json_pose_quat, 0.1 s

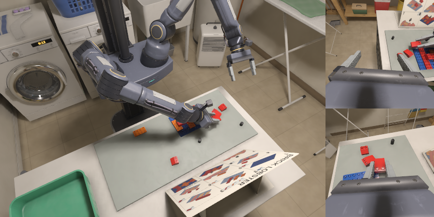R 549 217 913, 11 78 -61, 99 -14 0, 30. L 458 451 1003, 75 -14 -64, -18 -98 0, 110. Base. Camera 909 -254 1748, -52 27 -81, 49 87 -2
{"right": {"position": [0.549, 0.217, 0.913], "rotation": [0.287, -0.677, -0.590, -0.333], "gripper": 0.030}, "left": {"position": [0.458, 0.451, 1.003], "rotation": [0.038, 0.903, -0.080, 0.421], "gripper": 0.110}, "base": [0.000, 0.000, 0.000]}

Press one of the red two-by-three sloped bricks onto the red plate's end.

{"right": {"position": [0.529, 0.186, 0.912], "rotation": [0.303, -0.651, -0.619, -0.318], "gripper": 0.000}, "left": {"rotation": [0.038, 0.903, -0.080, 0.420]}}
